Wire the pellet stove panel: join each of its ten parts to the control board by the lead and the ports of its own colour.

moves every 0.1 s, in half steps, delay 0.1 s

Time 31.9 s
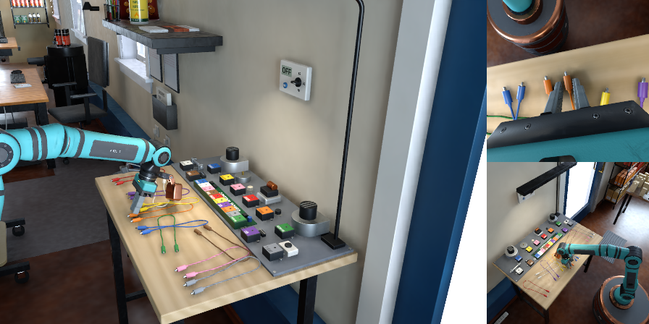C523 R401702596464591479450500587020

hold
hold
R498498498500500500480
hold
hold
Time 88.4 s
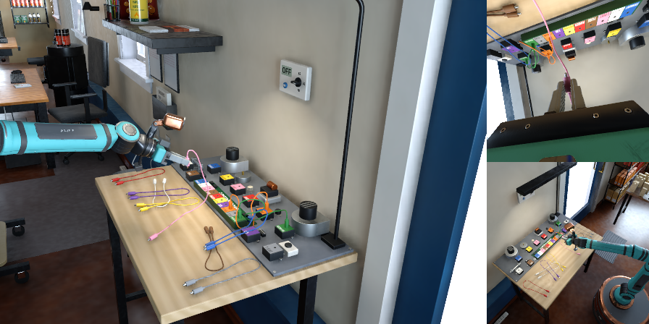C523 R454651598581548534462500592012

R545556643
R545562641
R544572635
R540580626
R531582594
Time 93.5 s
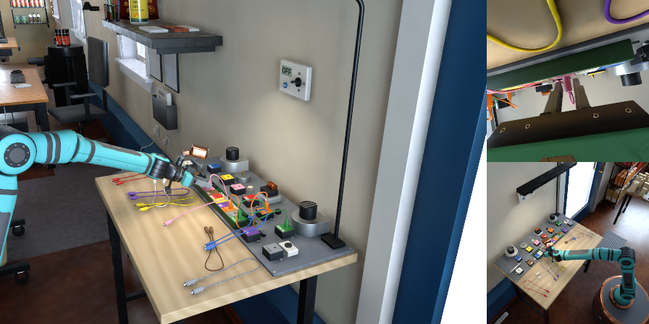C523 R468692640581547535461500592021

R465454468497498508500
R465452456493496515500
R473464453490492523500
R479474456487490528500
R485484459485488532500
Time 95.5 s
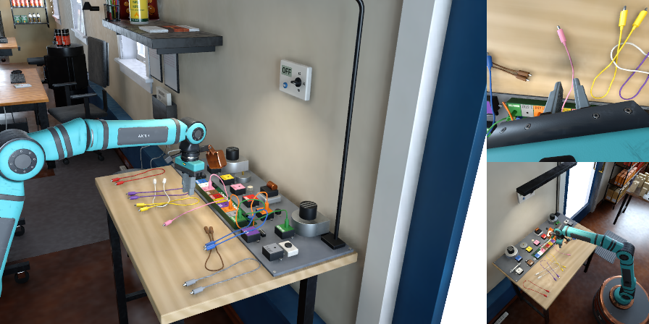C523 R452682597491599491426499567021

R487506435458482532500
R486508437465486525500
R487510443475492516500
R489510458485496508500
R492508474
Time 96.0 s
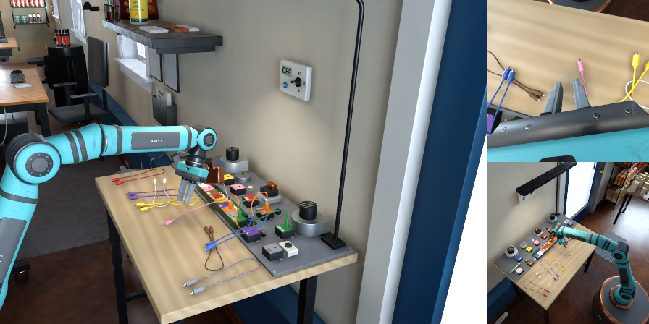C523 R449684584473589464419499558021

R496504487
hold
hold
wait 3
R496498501
hold
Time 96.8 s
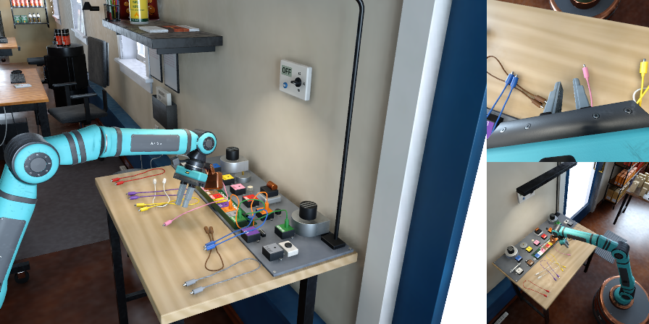C523 R448686580472587461418500557021

hold
hold
hold
R484508510
R468522519
R452542531
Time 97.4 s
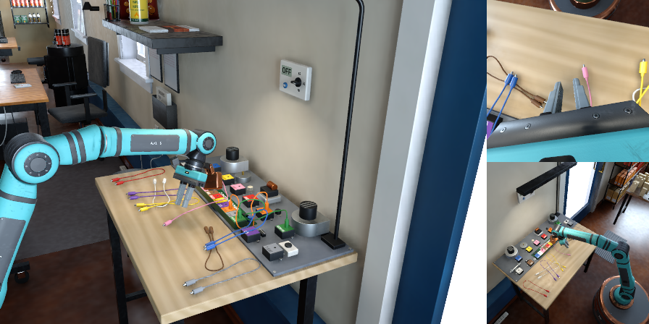C523 R447686581472587461418500558021

R447554536
R457552527
R471540513
R488520502
R494508499
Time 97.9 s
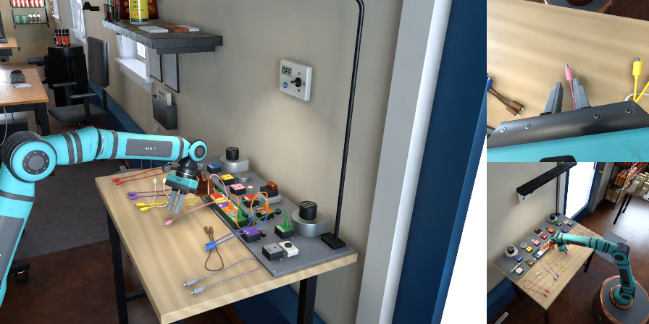C523 R439696587472587460418500557021

hold
hold
hold
R492504488
R483512479500500498500
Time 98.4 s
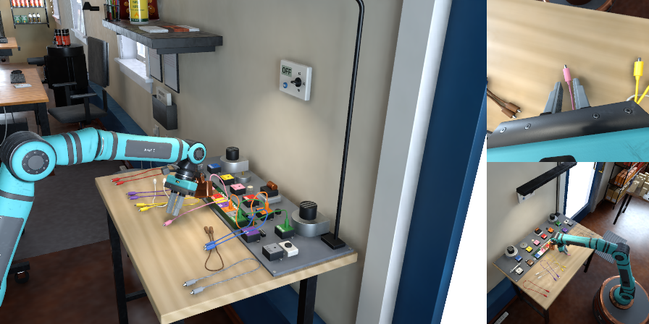C523 R438698587472587460418500557021

R480522474
R482528477
R488526486
R493520493
hold
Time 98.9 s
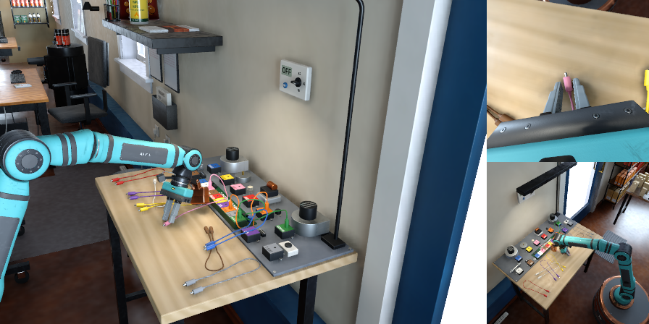C523 R435703583473588460418500558021

R498504498
hold
R498498498500500500479
hold
hold
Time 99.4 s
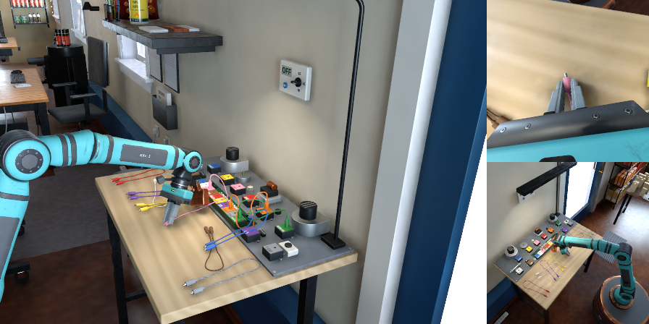C523 R435704582473588460418500557013

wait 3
R501476506
R508452513502500498500
R520422526509504493500
R531402536516510489500
R543388546526518480500
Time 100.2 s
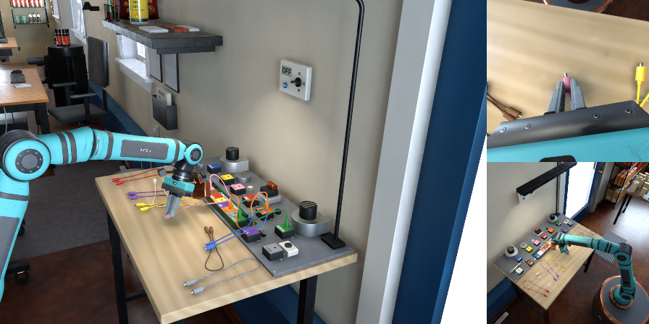C523 R437696585474589463419500558012

R552380555533524473500
R557376558536528467500
R561376561539528464500
R562378563537528462500
R564380566535528461500
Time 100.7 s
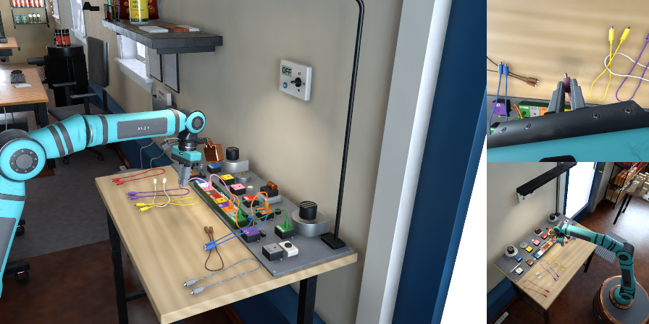C523 R449670597490599490431501572012

R566382568533528459500
R570386568531528459500
R573390573530528456500
R578398578528528456500
R585412585526528454500
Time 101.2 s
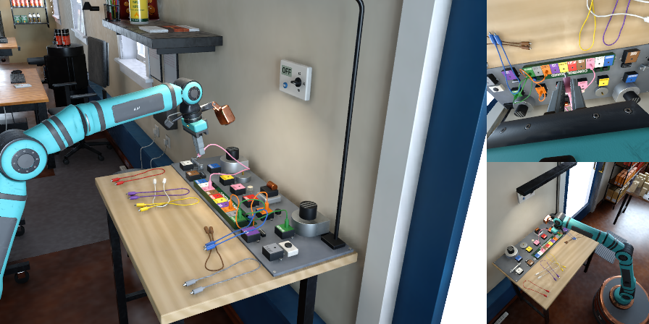C523 R464645612520597511448501585012

R590428592524528451500
R595456599522528451500
R598488602520528451500
R593534597518526450500
R583572585517526448500
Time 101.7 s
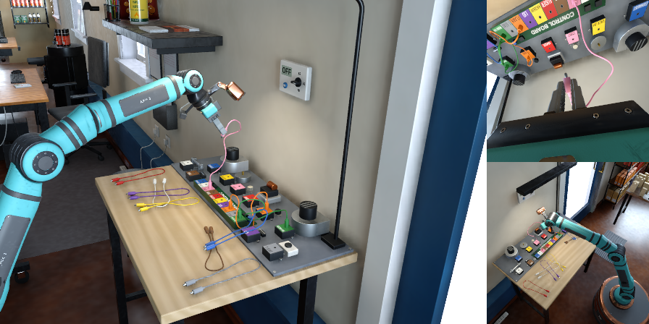C523 R485635632555582518468501595012

R562606563515518446500
R543628546513510447500
R525646531512502455500
R514652523508500467500
R506638513505498483500
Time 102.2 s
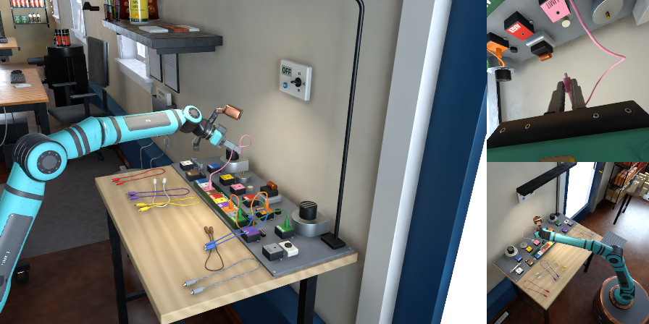C523 R497659644582554518479501598012

R503612507
R500574500
R498544498500500500500
R498520498
hold
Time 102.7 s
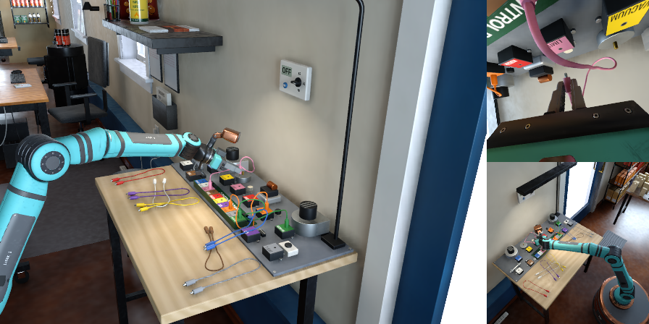C523 R498679645585549519478500598012

hold
hold
hold
hold
hold
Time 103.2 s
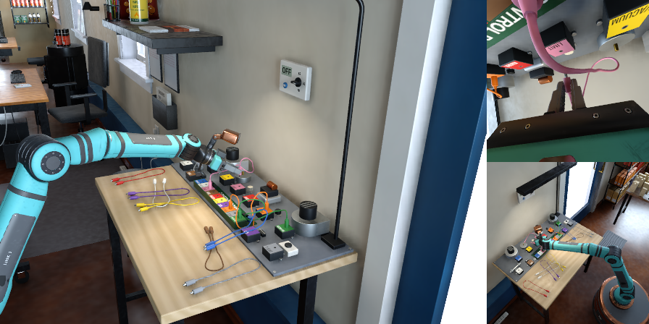C523 R498680645585549519478501598012

hold
R498512498
R498528498502500500500
R500540498
R500542500
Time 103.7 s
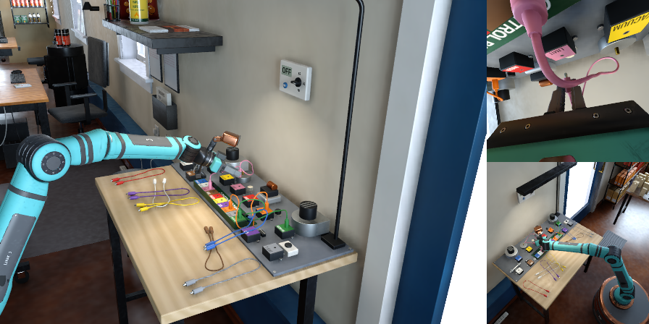C523 R498683645585549519478500598012

R498534500
R498528498
R498518498
R498512498
R498510500
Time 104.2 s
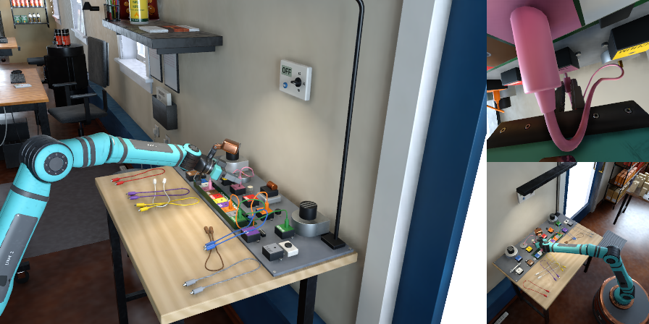C523 R498690645585549519478500598012

R498508500
hold
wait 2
R500508500
R500514498
R500518498
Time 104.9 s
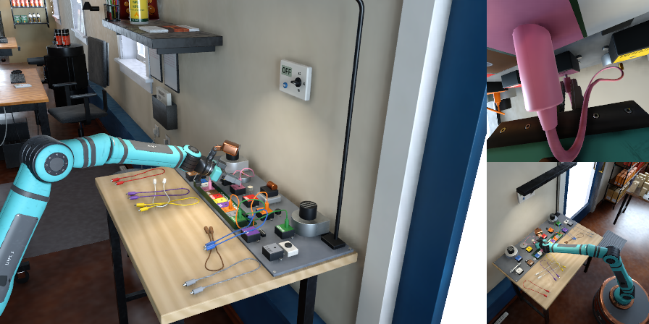C523 R498691645585549519478500598012

R500520500
hold
R500512500
R500504498
R500496498
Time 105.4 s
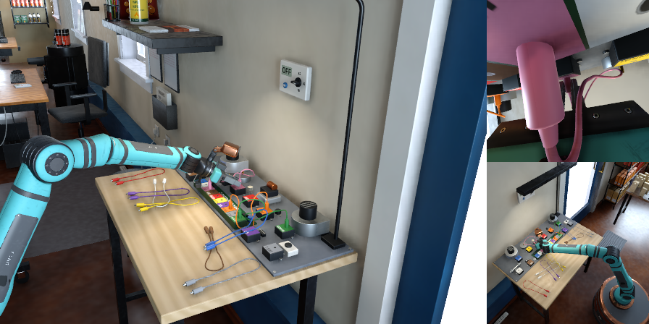C523 R498693645584550519478500598013

R500494498
hold
R500494498500498498500
hold
hold
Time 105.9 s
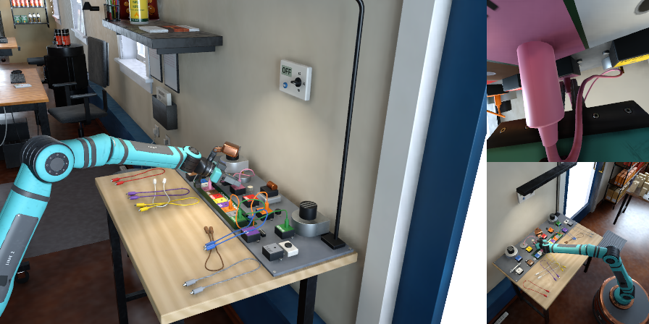C523 R498693645584551519478500598012

R500494500501500496510
R500494500501500496508
hold
R498498498
R496496497
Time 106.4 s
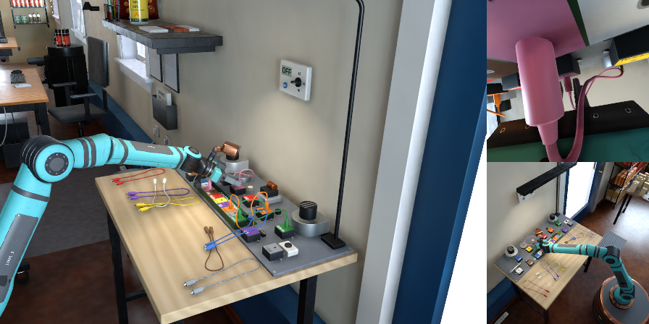C523 R498693645585550519478500598020

R487480496
R472460497500500500500
R445436499499498504500
R422422505498496512500
R394426513493490527500
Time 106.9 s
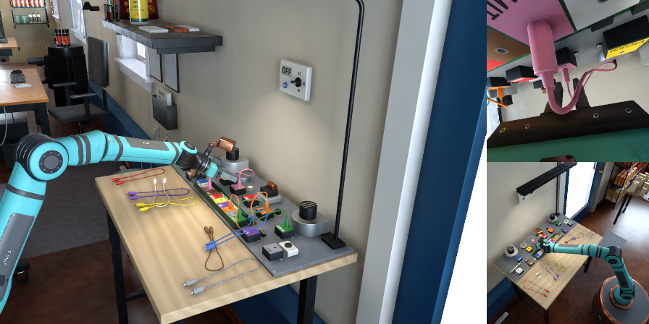C523 R492686645584551519477500597020

R377436522489486541500
R364456528486484548500
R357470533483482552500
R352488534481482554500
R352496534481482554500
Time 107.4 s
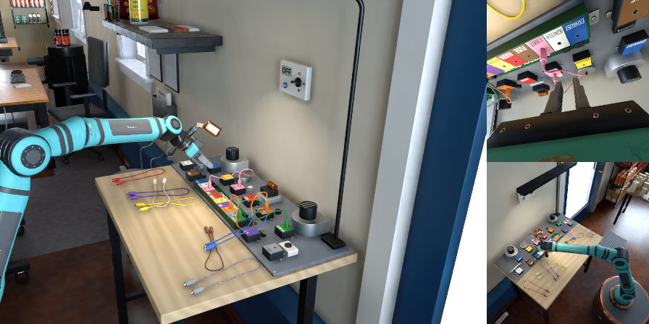C523 R465675650563575521468500595020

R352504534479482551500
R352510534479482551500
R354514534477482551500
R354518534475482551500
R356524535473482550500
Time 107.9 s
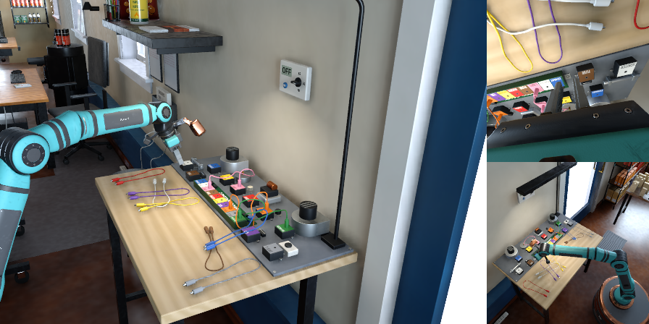C523 R434677658528595514455500589020

R357528533471482550500
R359532533469482550500
R359534533470484548500
R359538531468484547500
R359540531466484545500
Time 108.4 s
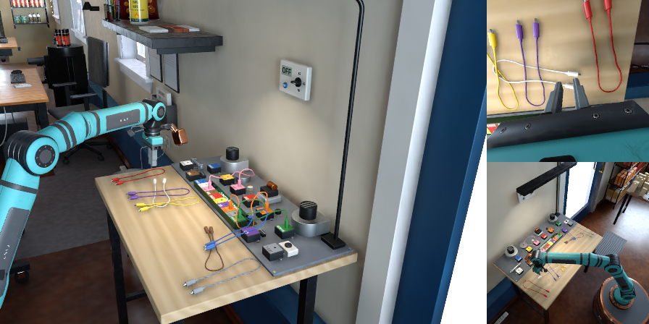C523 R406683666495600497445500583020

R361544531466484545500
R363546532466484543500
R382544527474488532500
R406540519483492519500
R438530510
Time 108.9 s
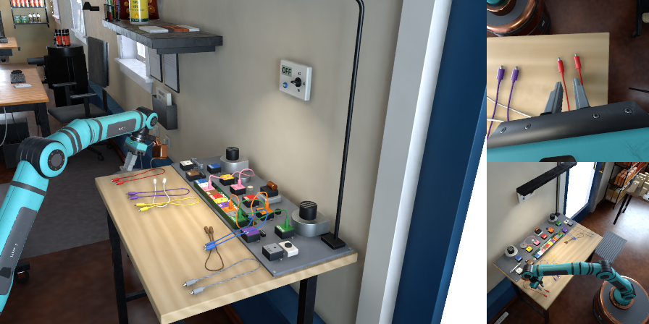C523 R374693674466589471435500576020

R463522504
R484512501500500502500
R494506499500500502500
hold
hold
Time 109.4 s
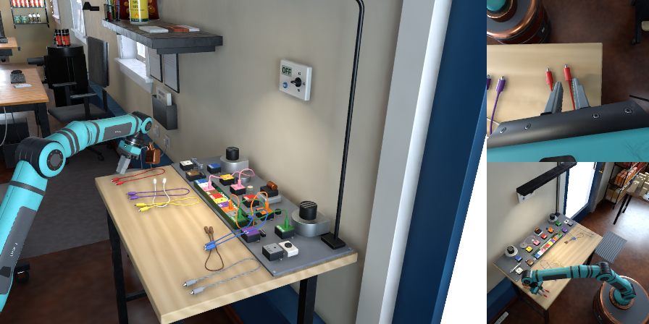C523 R368697675464588468434500575020

hold
hold
hold
R501496496
R503496496
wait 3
R490504488
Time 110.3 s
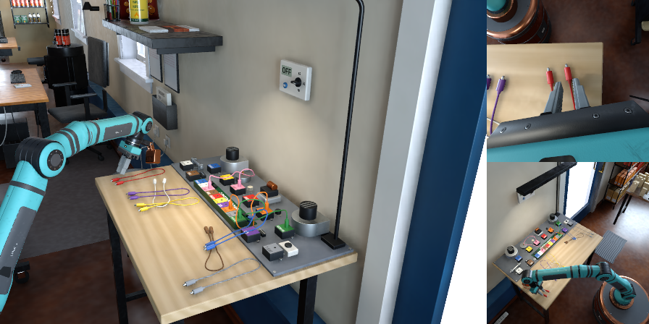C523 R368697675464588468434500575020

R479512482500502500500
R473522477
R477528480
R486526487
R493520493
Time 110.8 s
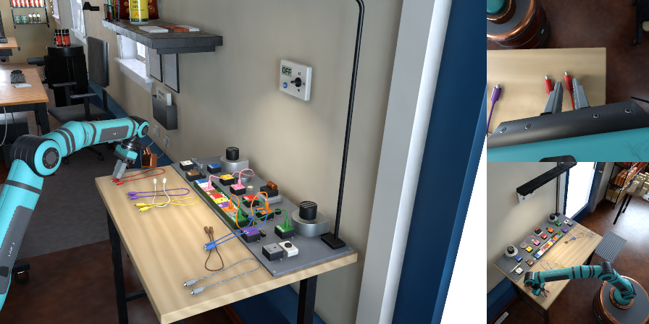C523 R364702672463588468435500576020

hold
R499502496
hold
R501496496500500500480
R500496498
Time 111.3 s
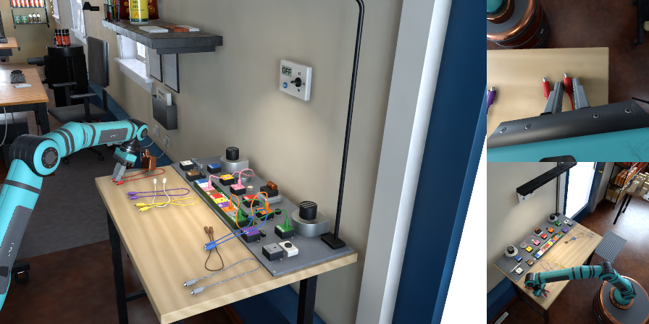C523 R363704671463588468435500576019

hold
hold
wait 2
R501474496
R501448496
R503410496503502496500
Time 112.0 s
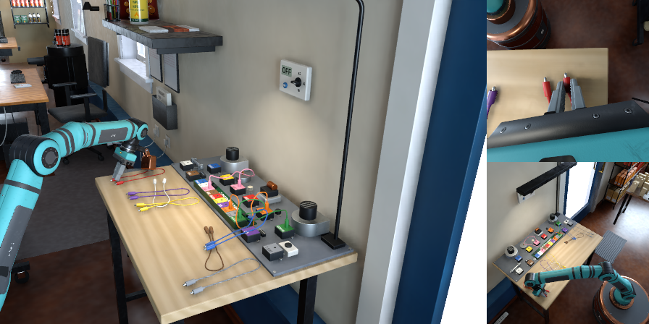C523 R363704671463587468435500576012

R503384496507502493500
R505358497513504486500
R505342495518504479500
R507334495523506471500
R507332493528506468500
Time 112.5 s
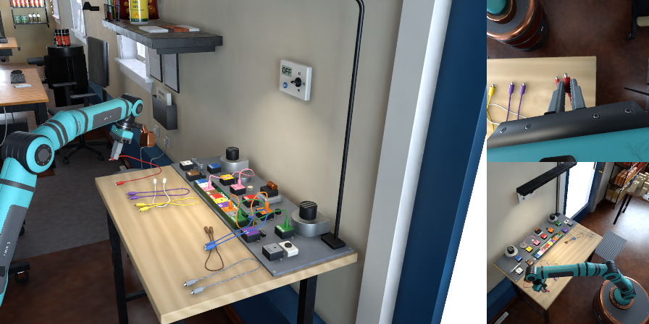C523 R364675671471593476436500577012

R507332493528508466500
R507330493528508464500
R509330493528508464500
R509330493529508462500
R512330490529508462500
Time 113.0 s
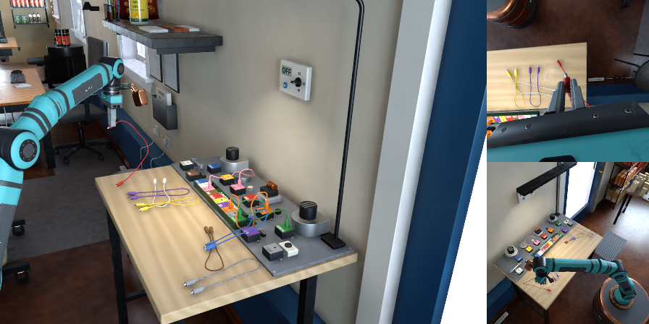C523 R366639670496600497441500581012

R515330482527508462500
R526336466527508462500
R537344447527508462500
R550360419527508460500
R560378397525508460500
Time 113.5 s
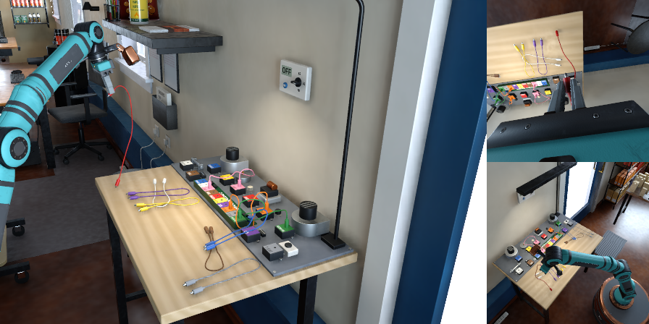C523 R371604664525596516446500584012

R569410380523508459500
R572438372523508461500
R577466365523508461500
R578484359523506461500
R579494353521506461500
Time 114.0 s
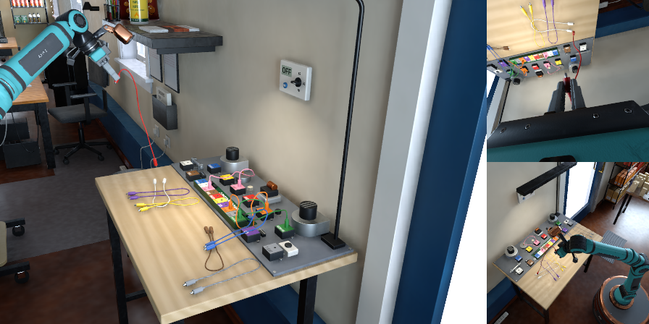C523 R386588638552580529451500587012

R582500350521508459500
R582502348521508459500
R582504348521508459500
R582504348518508465500
R582506348513508472500
